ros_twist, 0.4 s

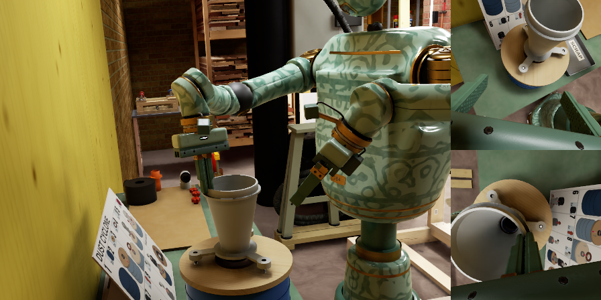R 535 50 1138, -1 17 -99, 100 1 -1, 1. L 391 213 1153, 38 -47 -80, -78 -62 -1, 110. Base. Camera 849 877 1436, -39 -89 -24, -91 41 -6

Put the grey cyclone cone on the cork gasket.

right_twist: {linear: {x: 0.003, y: 0.002, z: -0.033}, angular: {x: 0.00, y: 0.00, z: 0.03}}
right_gripper: {position: 0.000}
left_twist: {linear: {x: 0.000, y: 0.000, z: 0.000}, angular: {x: 0.00, y: 0.00, z: 0.00}}
left_gripper: {position: 0.110}
cmd_vel: {linear: {x: 0.000, y: 0.000}, angular: {z: 0.000}}
